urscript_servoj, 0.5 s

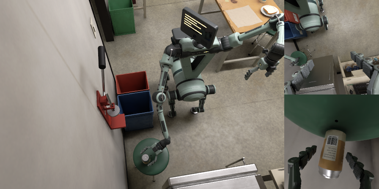R joints 65 26 -113 35 -147 60 -60, 722 -522 518, 35 -78 -52, 91 41 1, 98. L joints 158 35 -129 86 -40 103 -143, 467 215 1115, 0 0 -100, 0 100 0, 116. Torso joints 240. Camera 1014 -516 2095, -49 3 -87, 15 99 -5
servoj([1.1258, 0.4558, -1.9744, 0.6165, -2.5649, 1.0436, -1.0517]) # right
rq_move(40) # right
servoj([2.7615, 0.6142, -2.2570, 1.5040, -0.6986, 1.8019, -2.4876]) # left
rq_move(0) # left
set_torso([0.240])

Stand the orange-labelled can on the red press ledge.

servoj([1.1260, 0.4567, -1.9743, 0.6178, -2.5659, 1.0436, -1.0511]) # right
rq_move(128) # right
